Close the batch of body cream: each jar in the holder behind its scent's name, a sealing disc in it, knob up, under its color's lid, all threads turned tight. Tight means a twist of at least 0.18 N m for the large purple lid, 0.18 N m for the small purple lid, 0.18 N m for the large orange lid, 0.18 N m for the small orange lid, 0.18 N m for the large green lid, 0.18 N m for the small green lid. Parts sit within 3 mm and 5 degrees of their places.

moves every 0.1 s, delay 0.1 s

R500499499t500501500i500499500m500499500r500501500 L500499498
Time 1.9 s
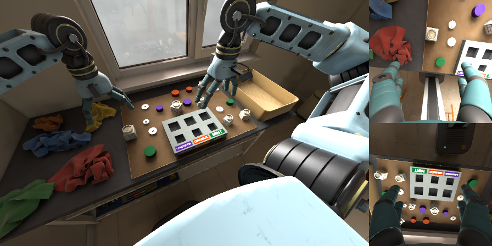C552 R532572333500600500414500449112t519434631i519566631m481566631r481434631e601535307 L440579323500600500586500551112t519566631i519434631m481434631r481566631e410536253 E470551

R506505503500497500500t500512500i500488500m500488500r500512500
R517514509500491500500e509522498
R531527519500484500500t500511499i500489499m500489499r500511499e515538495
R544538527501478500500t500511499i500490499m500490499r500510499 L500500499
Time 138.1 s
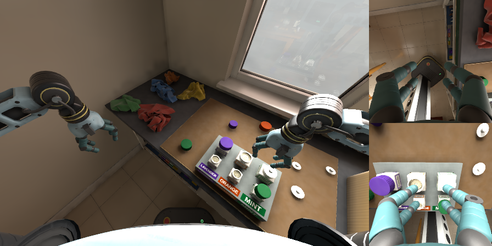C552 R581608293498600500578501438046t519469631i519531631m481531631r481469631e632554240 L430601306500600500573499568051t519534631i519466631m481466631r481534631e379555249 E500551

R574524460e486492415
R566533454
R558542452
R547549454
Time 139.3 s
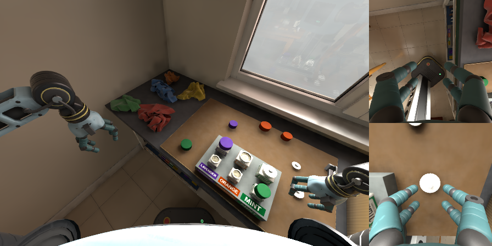C552 R616637268499600499578500438046t519469631i519531631m481531631r481469631e624547201 L430601306500600500573500568051t519534631i519466631m481466631r481534631e379555250 E500551

hold
hold
hold
R499500500
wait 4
R500504500501500500500t500505500i500495500m500495500r500505500
R500509500501500499500
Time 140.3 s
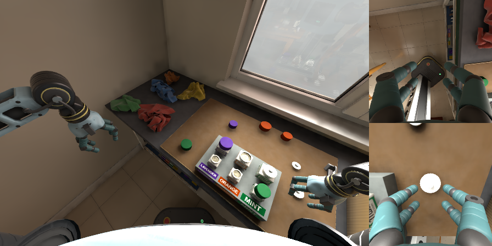C552 R616637268499600499578500438046t519469631i519531631m481531631r481469631e624547201 L430601306500600500573500568051t519534631i519466631m481466631r481534631e379555250 E500551

R500513499t500505500i500495500m500495500r500505500
R500513499t500505500i500495500m500495500r500505500
R500509499t500505500i500495500m500495500r500505500
Rt500505500i500494500m500495500r500506500
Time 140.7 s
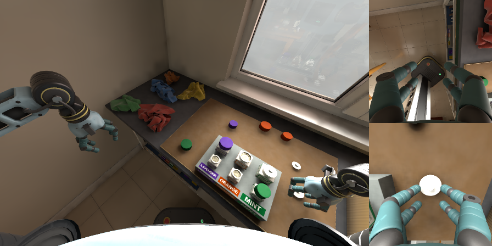C552 R616640269500600500578500438036t519474631i519527631m481526631r481474631e624548202 L430601306500600500573499568051t519534631i519466631m481466631r481534631e379555250 E500551

Rt500505500i500494500m500495500r500506500
Rm500495500r500506500
Rt500502500i500494500m500495500r500506500
Rt500499500i500499500m500495500r500506500
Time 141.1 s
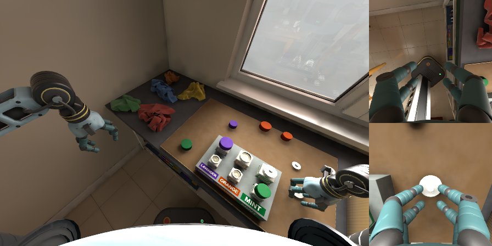C552 R617641269501600501578500438026t519479631i519522631m481520631r481481631e625548203 L430601306500600501573499568051t519534631i519466631m481466631r481534631e379555250 E500551

Rm500495500r500506500
Rm500495500r500506500
Rm500495500r500506500
Rm500495500r500506500
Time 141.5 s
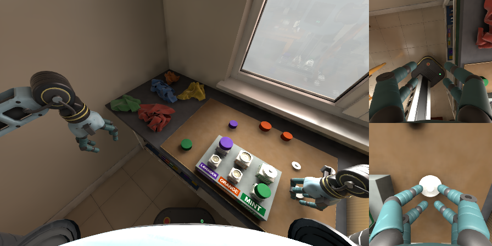C552 R617641269501600501578500438026t519478631i519521631m481514631r481488631e625548203 L430601306500600501573499568051t519534631i519466631m481466631r481534631e379555250 E500551

Rm500495500r500506500
Rm500495500
Rm500495500
Rt500502500i500496499m500497499r500503498
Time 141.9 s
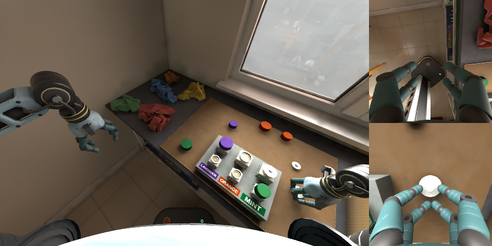C552 R617641269501600501578500438026t519478631i519521631m481509631r481494632e625548203 L430601306500600501573499568051t519534631i519466631m481466631r481534631e379555250 E500551

Rt500505499i500491498m500493497r500508496
Rt500507498i500489497m500491495r500511495
R500500500
R497488504499502501500
R493472509499504501500e498503495
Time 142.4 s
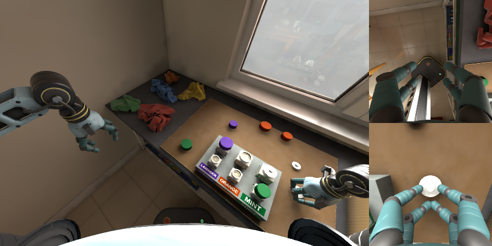C552 R616641269501600500578500438026t519479631i519521631m481507631r481496631e625548203 L430601306500600500573499568051t519534631i519466631m481466631r481534631e379555250 E500551

R485452518500507501500 Le499499500
R477440526500509501500
R467437534500510501500e511509521
R458442540499510500500e518513539
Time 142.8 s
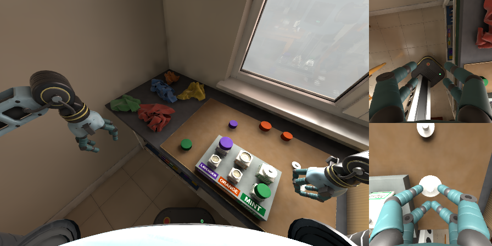C552 R612627274500600500574500432026t519479631i519521631m481507631r481496631e624548202 L430601306500600501573499568051t519534631i519466631m481466631r481534631e379555250 E500551

R448452543499510500500
R438464543500511500500
R429478539500511500500
R424490534500511500500
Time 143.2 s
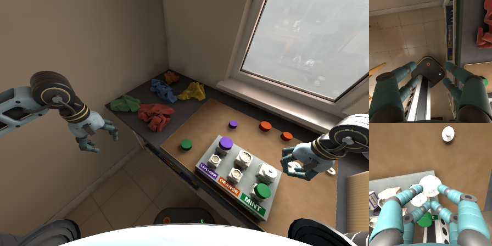C552 R596613287500600500566500425026t519479631i519521631m481507631r481496631e630552216 L430601306500600501573500568051t519534631i519466631m481466631r481534631e379555250 E500551

R425503526500511501500
R430512518500510501500
R442518515501509501500
R455519512501507501500
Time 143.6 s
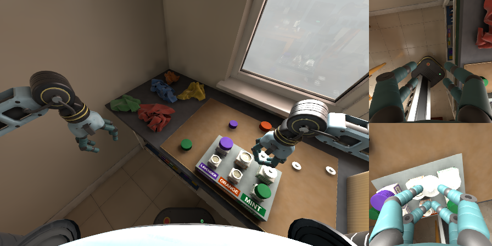C552 R577613295500600499558499418026t519479631i519521631m481507631r481496631e632555242 L430601306500600500573500568051t519534631i519466631m481466631r481534631e379555249 E500551

R472514509501505501500
hold
R495503502
hold
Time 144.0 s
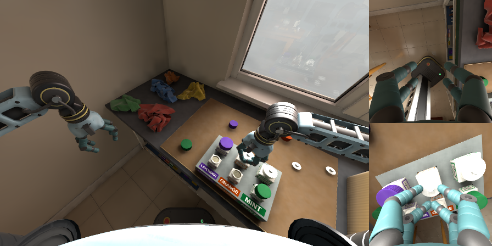C552 R565618298500600500552500415026t519479631i519521631m481507631r481496631e628558255 L430601306500600500573499568051t519534631i519466631m481466631r481534631e379555249 E500551

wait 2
R500500499
R500501499
R499503498500500499500
R499505499
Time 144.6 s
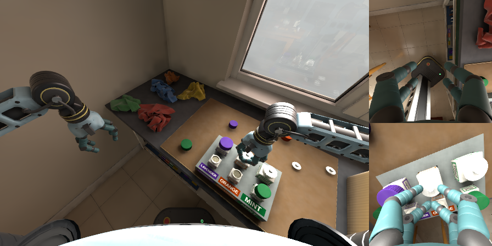C552 R565618299499600500552500415026t519479631i519521631m481507631r481496631e628559256 L430601306500600500573499568051t519534631i519466631m481466631r481534631e379555249 E500551

R500507499
R500507499
R500507499
R500507499
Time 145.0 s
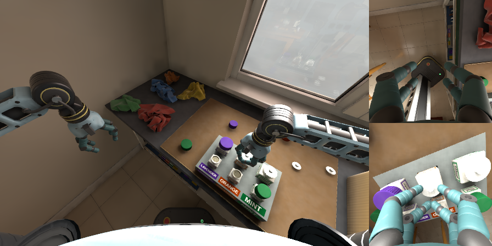C552 R565620299500600500552499415026t519479631i519521631m481507631r481496631e628559256 L430601306500600500573499568051t519534631i519466631m481466631r481534631e379555249 E500551

hold
hold
R500500499
hold
hold
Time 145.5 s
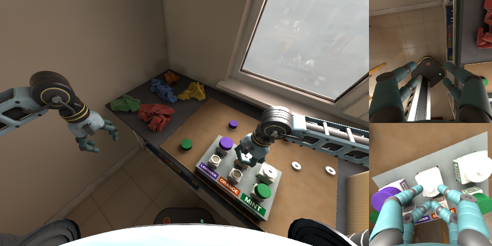C552 R565621299501600500552500415026t519479631i519521631m481507631r481496631e628560257 L430601306500600501573499568051t519534631i519466631m481466631r481534631e379555250 E500551

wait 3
Rt500505498i500490496m500493496r500507496
Rt500501499i500496498m500503499r500496499
Rt500496500i500503499m500514500r500483500
Rt500495501i500506500m500519501r500478501
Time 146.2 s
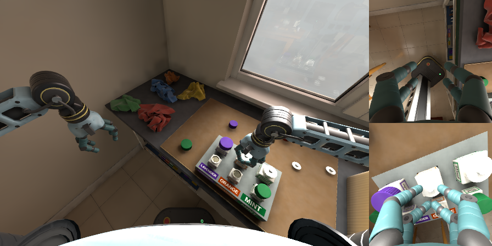C552 R565621299500600500552500415026t519478630i519521631m481509630r481494630e628560256 L430601306500600500573499568051t519534631i519466631m481466631r481534631e379555249 E500551

Rt500494501i500507501
Rt500495501
Ri500502500
Rt500500499
